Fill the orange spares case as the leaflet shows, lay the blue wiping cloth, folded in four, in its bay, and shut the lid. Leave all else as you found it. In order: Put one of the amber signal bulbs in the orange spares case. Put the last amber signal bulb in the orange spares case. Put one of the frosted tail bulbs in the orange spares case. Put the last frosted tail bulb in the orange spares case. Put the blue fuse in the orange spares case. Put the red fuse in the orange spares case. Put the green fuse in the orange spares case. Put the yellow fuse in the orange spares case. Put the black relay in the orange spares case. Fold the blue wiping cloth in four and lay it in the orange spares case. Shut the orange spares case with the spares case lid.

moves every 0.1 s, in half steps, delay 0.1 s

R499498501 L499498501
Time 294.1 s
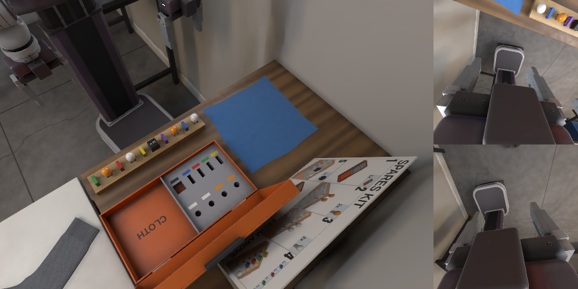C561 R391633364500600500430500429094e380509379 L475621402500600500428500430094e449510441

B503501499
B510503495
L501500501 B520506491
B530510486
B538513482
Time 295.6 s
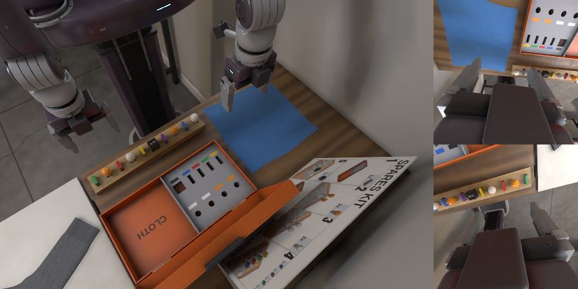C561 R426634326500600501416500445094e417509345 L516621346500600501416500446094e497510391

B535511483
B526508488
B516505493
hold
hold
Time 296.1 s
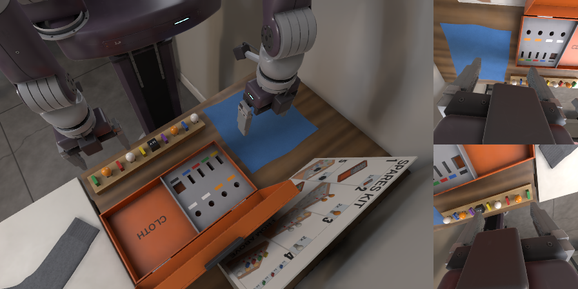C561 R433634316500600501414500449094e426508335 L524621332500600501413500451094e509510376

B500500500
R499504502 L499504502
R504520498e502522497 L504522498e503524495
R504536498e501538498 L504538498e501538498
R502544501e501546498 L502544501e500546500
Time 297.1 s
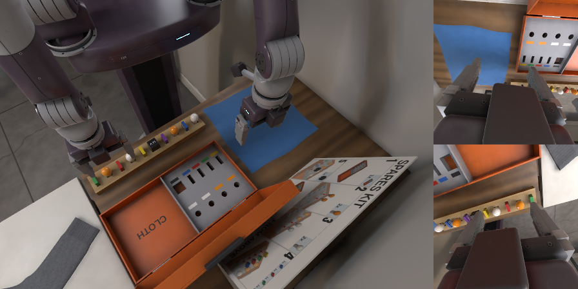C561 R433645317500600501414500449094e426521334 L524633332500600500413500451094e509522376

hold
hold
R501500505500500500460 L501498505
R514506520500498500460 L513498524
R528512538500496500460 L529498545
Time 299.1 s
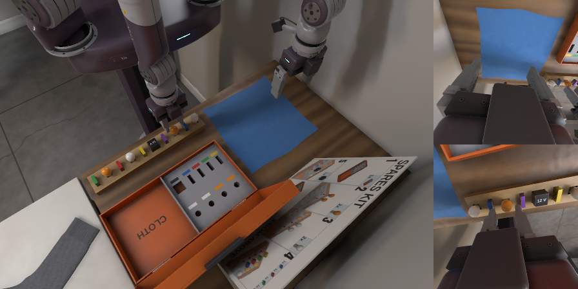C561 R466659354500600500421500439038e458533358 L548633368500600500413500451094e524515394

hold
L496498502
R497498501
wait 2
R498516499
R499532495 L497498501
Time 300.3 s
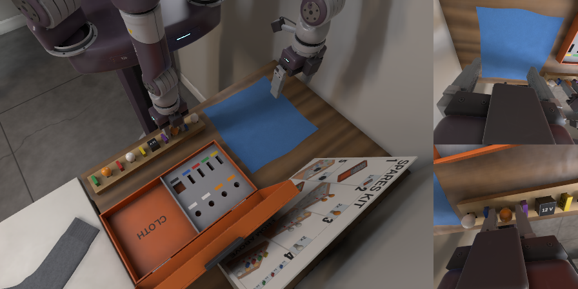C561 R465668354500600500421500439038e458541358 L548633368500600500413500451094e524515394

R500500500
L497498501
hold
R497498501498500499477
hold
R497498501500500500500
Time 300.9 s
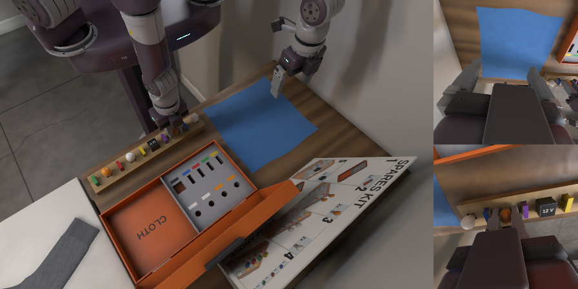C561 R466668353500600500421500439024e458542358 L548633368500600500413500451094e524515394

hold
R497496501
R497476501
R500454500
R507438497
R514436488e518438485 Le499500502
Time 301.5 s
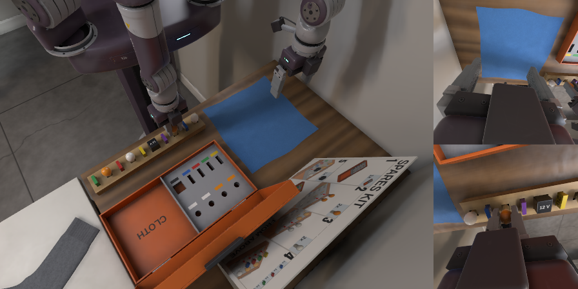C561 R466663353500600500421500439023e457537358 L548633368500600500413500451094e524515394

R530456474e533458473 Le498502503
R547482461
R559496449
R569500441
R575502438
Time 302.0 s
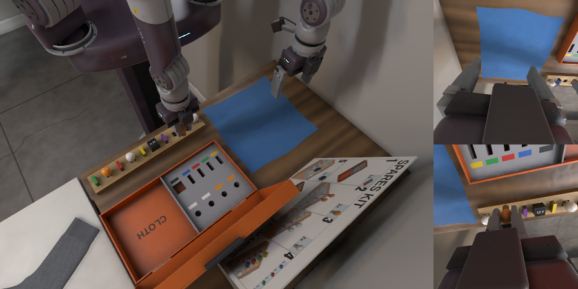C561 R476654345500600500421500439023e462529352 L548633368500600500413500451094e523515394

R579502436
R578502433
R577504435
R578504437
R576502436
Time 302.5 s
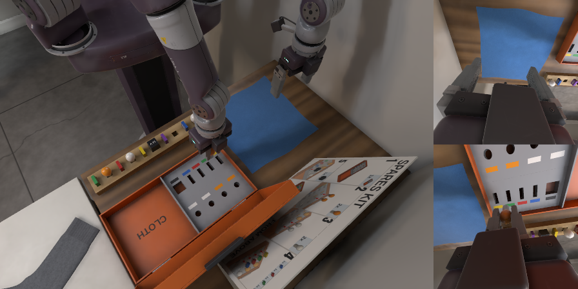C561 R497655327499600500421499439023e467538346 L548633368500600500413500451094e523515395

R568508443
R552520457
R536528472
R517532487
R505528496
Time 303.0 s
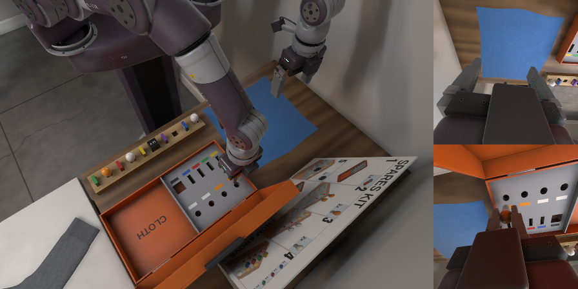C561 R513659313499600500421499439023e472553341 L548633368500600500413500451094e523515395

hold
R497502501
hold
hold
R497500501
R495502497
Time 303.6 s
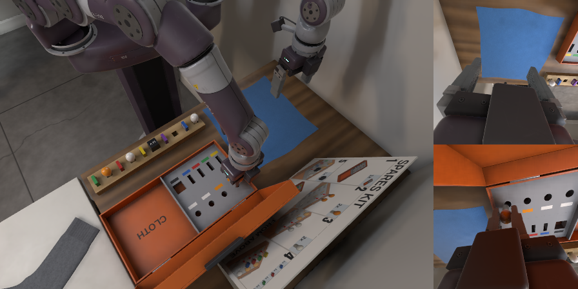C561 R514663313500600500421500439023e473556340 L548633368500600500413500451094e523515395

R492504493
R494506494
R497508498
R497508501
R496508502
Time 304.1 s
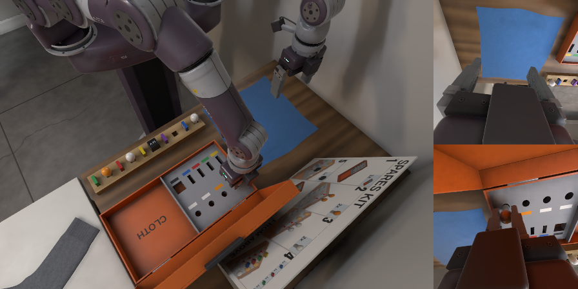C561 R513665311500600500421500439023e473558339 L548633368500600500413500451094e523515395

R497508501
R497508501
R497510501
R499508502
R499508502500500500500
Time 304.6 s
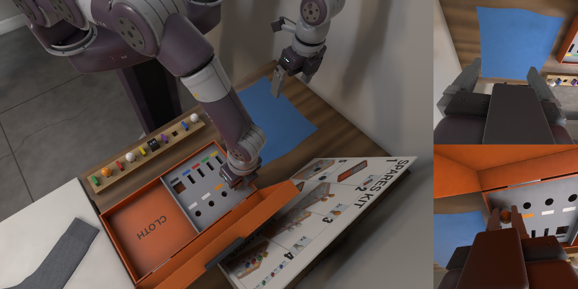C561 R513668312500600500421500439023e473560339 L548633368500600500413500451094e523515395

R497508501
hold
hold
R497500501500500500510
R497500501500500500507
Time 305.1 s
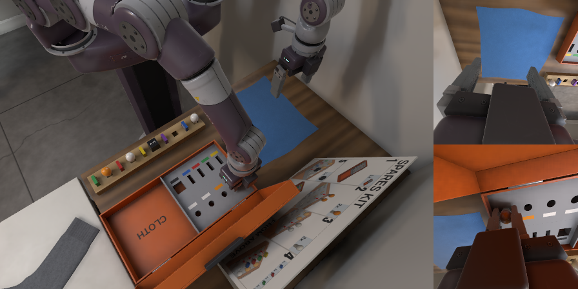C561 R513670312500600500421499439023e473562339 L548633368500600500413500451094e523515395

hold
hold
R497492501
R496470502
R487452502
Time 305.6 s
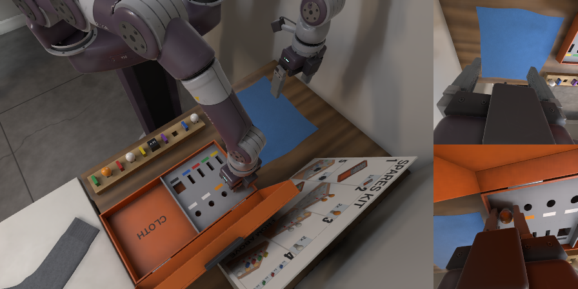C561 R513669312499600500421499439030e473562339 L548633368500600500413500451094e523515395

R456452503
R422464504
R403480506
R393492507
R388498507
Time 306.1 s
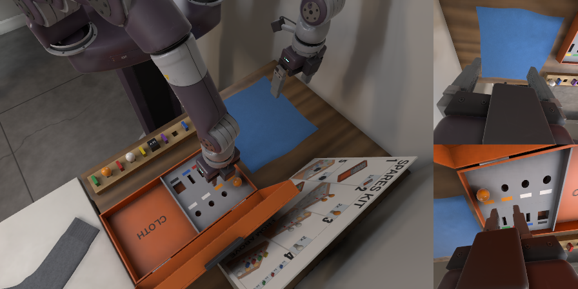C561 R497660313500600500421500439030e467546338 L548633368500600500413500451094e523515395

R388498507501500503508
R387498509
R387500509
R387500509500500500500
R388498507
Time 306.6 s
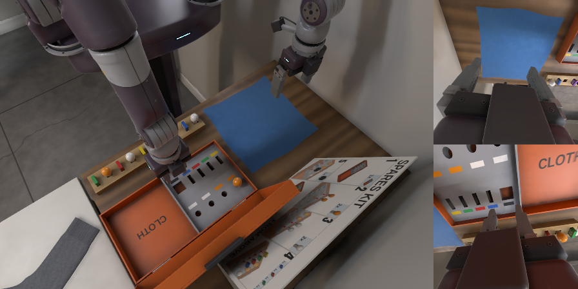C561 R467660315500600500421500439038e454537333 L548633368500600500413500451094e523515395

R388498507
R388498507
R390500508e435492465 Le500500500
R392500509e430494462 Le500500500
R400498507e428496465 Le499500502
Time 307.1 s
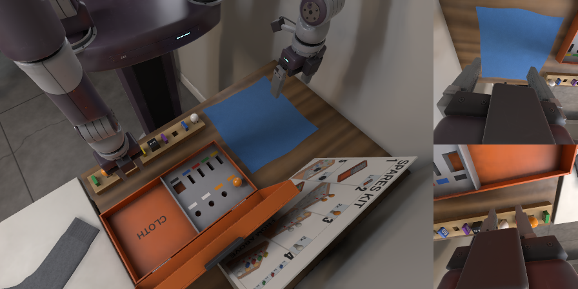C561 R438659317500600500421500439038e437533325 L548633368500600500413500451094e523515395

R414498504
R435498503
R455498505
R477500503
hold
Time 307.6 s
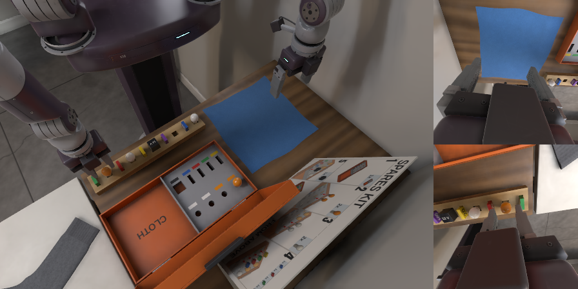C561 R420659319501600500421501439038e420532320 L548632368500600500413500451094e523515395

hold
R499498502
R499502502
R501516505
R503532507
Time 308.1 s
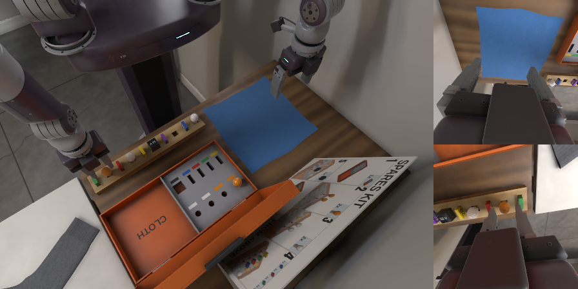C561 R420660319500600500421500439038e420532320 L548633368500600500413500451094e523515395

R502536504 L499498502
R500532500
R499522502
R499512502
hold
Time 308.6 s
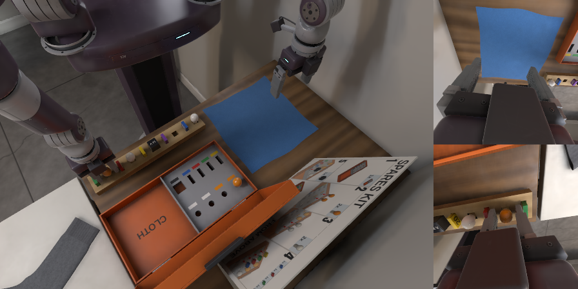C561 R421668319500600500421500439038e421541315 L548632368500600500413500451094e523515395

hold
R499498502500500500477
hold
hold
hold
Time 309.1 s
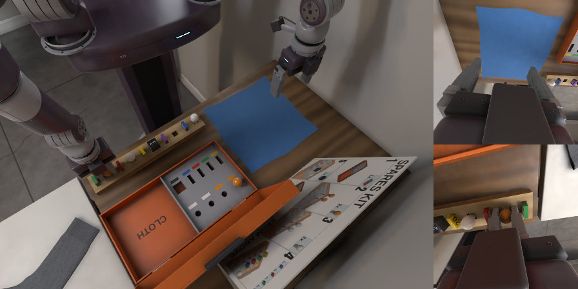C561 R421668319500600500421500439023e421541315 L548632368500600500413500451094e523515395

R499494502
R499472502
R502450501
R509436501
R525436501
R557456495
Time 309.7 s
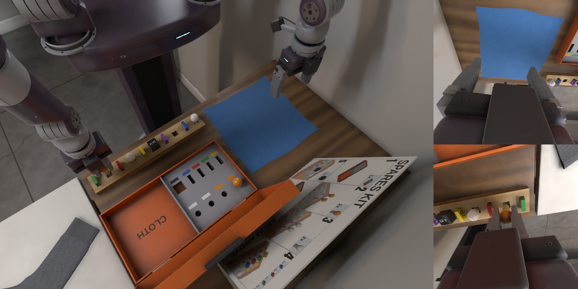C561 R422659319500600500421500439023e421532320 L548632368500600500413500451094e523515395

R584478488e559486538 Le501500498
R601492484e566502533
R605498485e567508524
R605500485e566512519
R604500486e560516518
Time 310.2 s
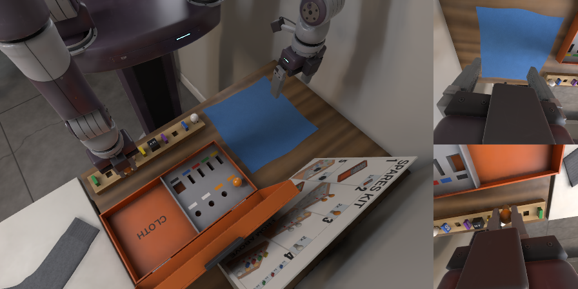C561 R443654315499600500421499439023e436528329 L548632368500600500413500451094e523515395

R606500487
R606500487
R604502486
R603502485
R604500486
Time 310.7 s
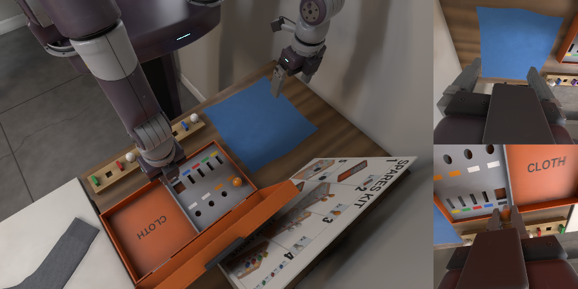C561 R471654310499600500421499439023e451534333 L548632368500600500413500451094e523515395

R604500486
R600500486
R592504488
R571518492
R548532494
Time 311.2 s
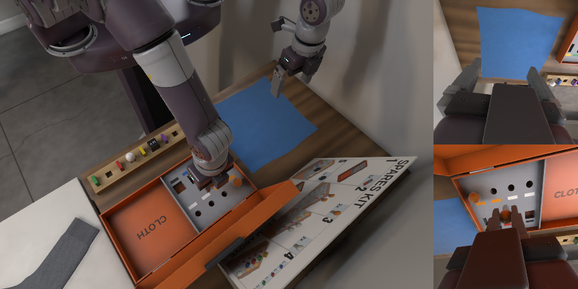C561 R497654306499600500421499439023e463544336 L548632368500600500413500451094e523515395

R524538498
R507536500
R499520502
hold
hold
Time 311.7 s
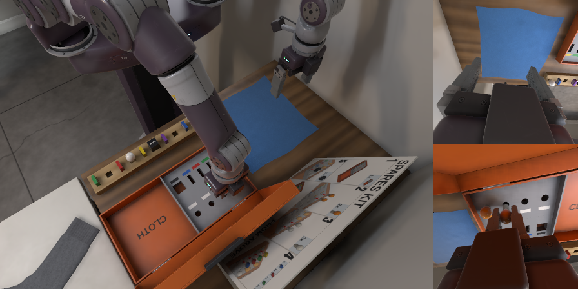C561 R504663305500600500421500439023e468554335 L548633368500600500413500451094e523515395

hold
R497500501
R497502501
R497506501
R499510502
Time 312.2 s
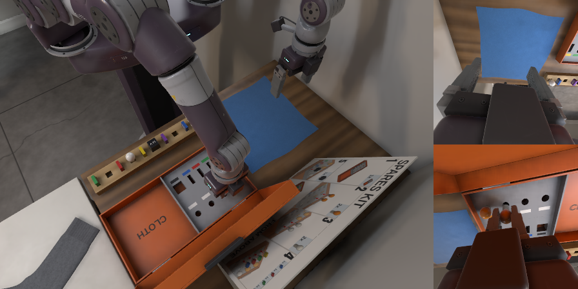C561 R504663305500600500421500439023e468554335 L548633368500600500413500451094e523515395

R499510502
R497508501
R497508501
R497508501
R497508501
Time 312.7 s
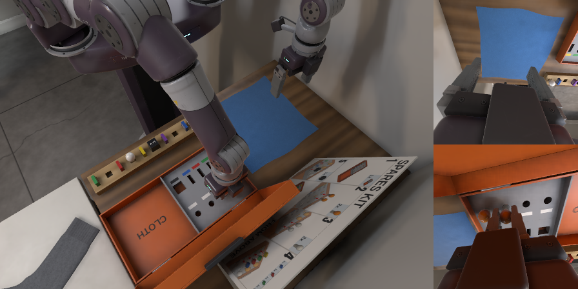C561 R504666305500600500421500439023e468557334 L548632368500600500413500451094e523515395

R497508501
R499510502
R499510502
R497508501
R497504501
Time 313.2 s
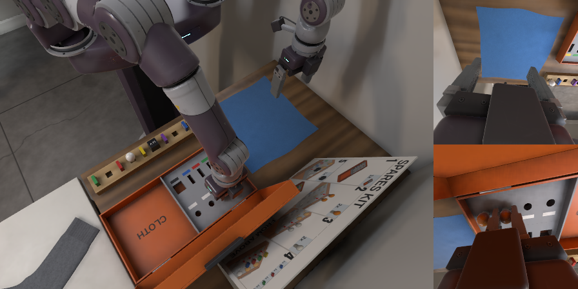C561 R504669305500600500421500439023e469559334 L548632368500600500413500451094e523515395

hold
hold
R497500501501500498510
R497500501501500498507
R497500501500500500500
hold
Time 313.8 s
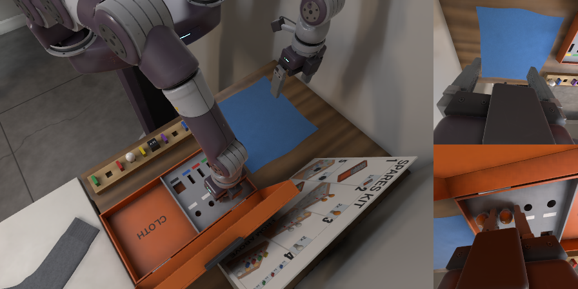C561 R504670305500600500421500439033e468560334 L548633368500600500413500451094e523515395

R499492502
R499472502
R495454509
R484452535
R473462563
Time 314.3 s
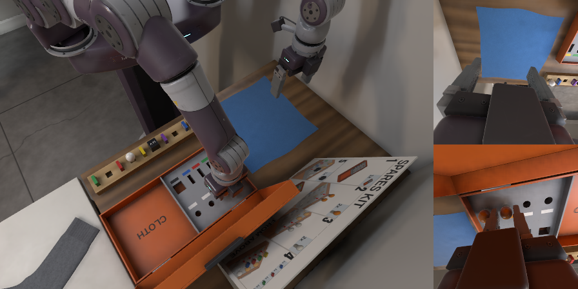C561 R504665305500600500421500439030e468555335 L548633368500600500413500451094e523515395

R465478584
R462490594
R460496597
R460498597502500501508
R460498597
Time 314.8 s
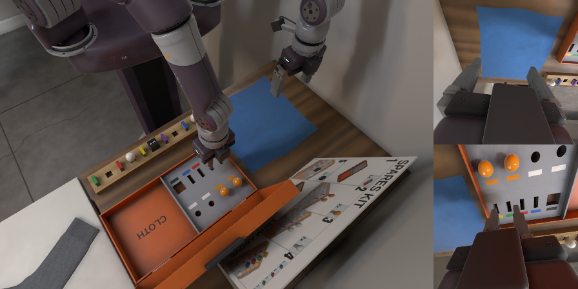C561 R496660327500600499421500439030e467541345 L548632368500600500413500451094e523515395

R457498598
R457498598
R460498597
R463498588
R469500575
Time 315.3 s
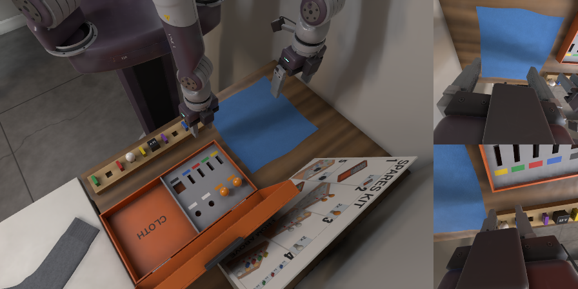C561 R486659353500600500421500439038e469534360 L548632368500600500413500451094e523516395

R476500555
R484500535
R491498515
hold
R499498502
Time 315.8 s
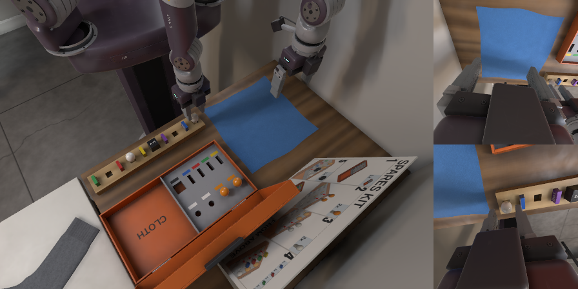C561 R481659365500600500421500439038e469533368 L548633368500600500413500451094e523516395

hold
R499502502
R497518501
R496532500
R494538499
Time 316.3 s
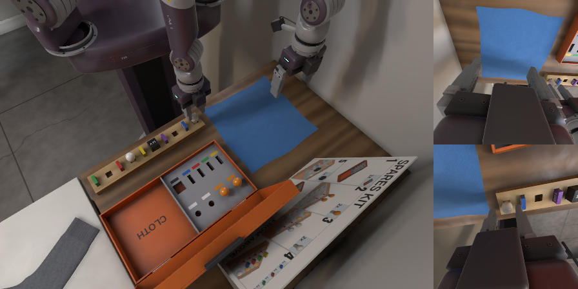C561 R481661365500600500421500439038e470535368 L548632368500600500413500451094e523516395

R496532500e525530494 Le500498500
R497522501e521520496
R497512501
hold
hold
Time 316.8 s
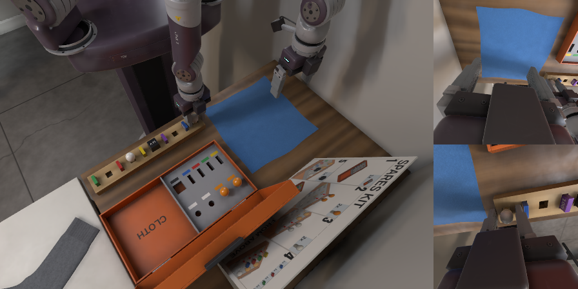C561 R481668365500600500421500439038e475542366 L548633368500600500413500451094e523515395

hold
R499498502498500499477
hold
R497498501500500500500
hold
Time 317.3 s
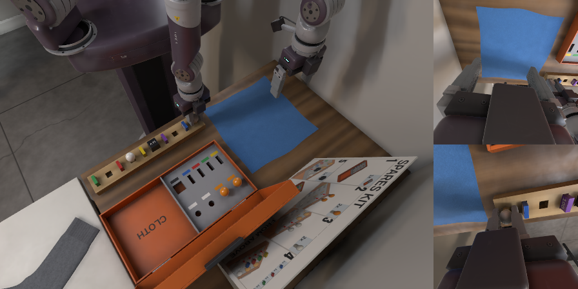C561 R481668365500600500421500439024e475541367 L548633368500600500413500451094e523515395

hold
R497486501
R497464501
R499444497
R499434490e458442500
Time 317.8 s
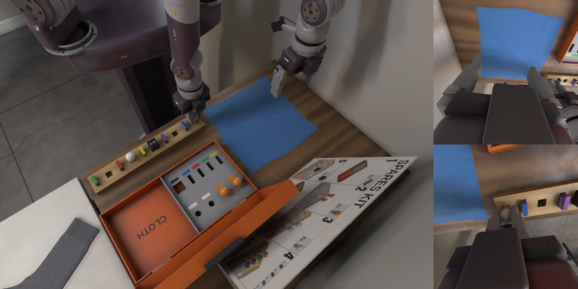C561 R481665365500600500421500439023e473538367 L548633368500600500413500451094e523515395

R505444465 Le501502498
R512466435
R519484411
R520498402
R521500400
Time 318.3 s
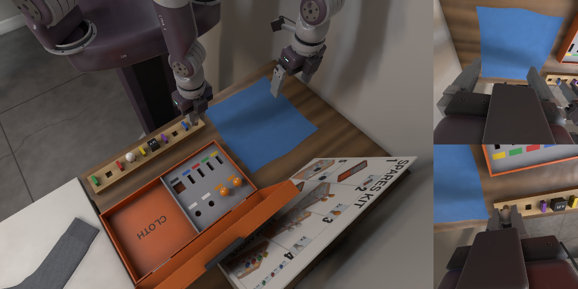C561 R484654353500600501421500439023e466529359 L548633368500600500413500451094e523515395

R520500402
R520500402
R521502400
R520502398
R519502399
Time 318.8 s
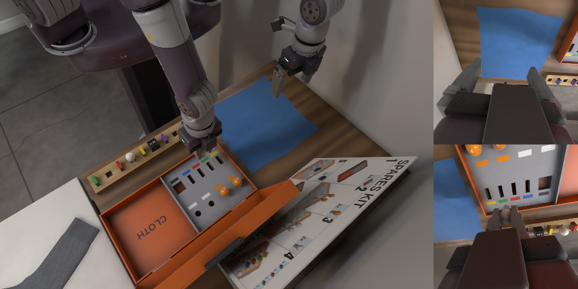C561 R489654326500600501421500439023e463535344 L548632368500600500413500451094e523515395

R520502405
R520502409
R515512425
R510526445
R505536468
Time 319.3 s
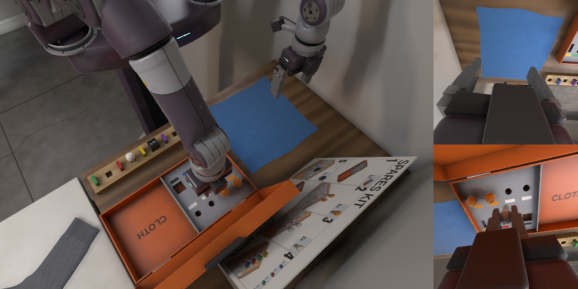C561 R495655302500600501421500439023e462545333 L548632368500600500413500451094e523515395

R500536488
R498526499
hold
R499502502
hold
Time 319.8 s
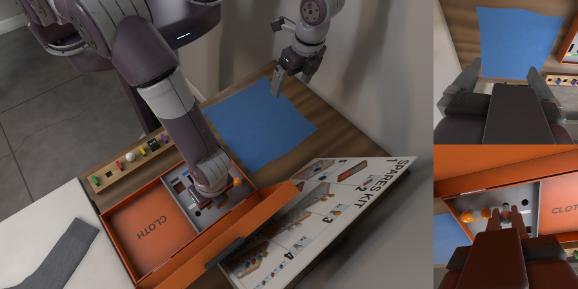C561 R496663297500600500421500439023e463553330 L548632368500600500413500451094e523515395

hold
R497500501
R496506502501500498500
R495508504
R496508502501500498500
R499508502
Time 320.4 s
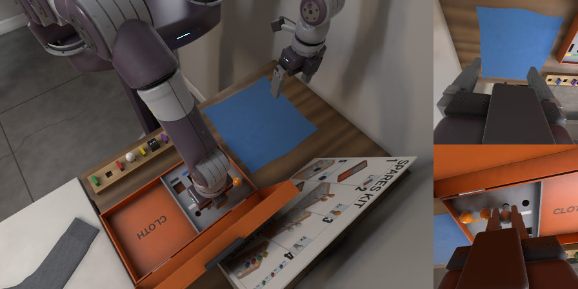C561 R495664298501600501421501439023e463554329 L548633368500600500413500451094e523515395

R499508502
R497510501
R497510501
R497508501
R499508502
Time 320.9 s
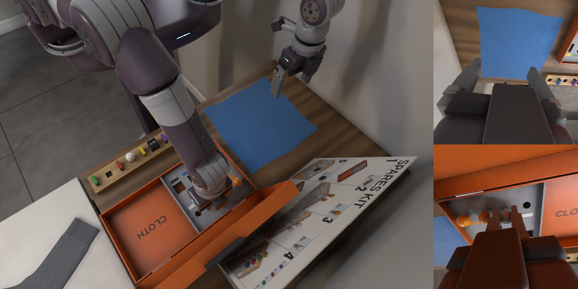C561 R495667298501600501421501439023e463556329 L548633368500600500413500451094e523515395

R499508502
R497508501
R497506501
hold
hold
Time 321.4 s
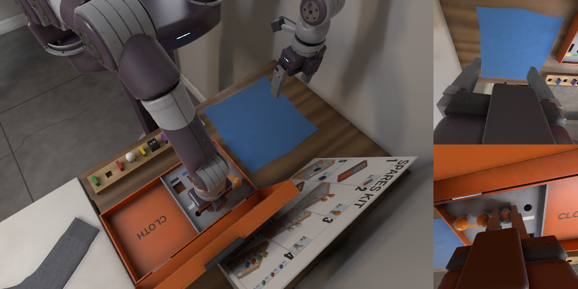C561 R495670298501600501421501439023e463558328 L548632368500600500413500451094e523515395

R499500502500500500510
R499500502500500500507
hold
R497498501
R497486501
